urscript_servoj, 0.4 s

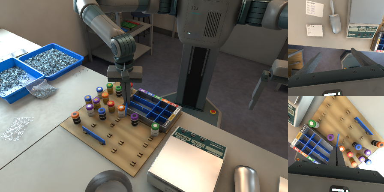R joints 103 38 -107 100 -82 79 40, 624 -214 114, 1 -1 -100, 33 -95 1, 2. L joints 106 49 -93 98 -78 97 -130, 608 310 237, 0 0 -100, 0 -100 0, 128. Torso joints 597. Base. Camera 1166 76 689, -69 -27 -67, -36 93 0
servoj([1.7957, 0.6686, -1.8751, 1.7415, -1.4381, 1.3790, 0.7022]) # right
rq_move(251) # right
servoj([1.8538, 0.8577, -1.6253, 1.7133, -1.3646, 1.7009, -2.2769]) # left
rq_move(0) # left
set_torso([0.597])
set_base([0.000, 0.000, 0.0000])

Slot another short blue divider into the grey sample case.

servoj([1.8045, 0.6319, -1.9126, 1.9783, -1.4769, 1.3140, 1.5297]) # right
rq_move(255) # right
servoj([1.8529, 0.8576, -1.6258, 1.7136, -1.3659, 1.6997, -2.2769]) # left
set_base([0.000, 0.000, 0.0002])
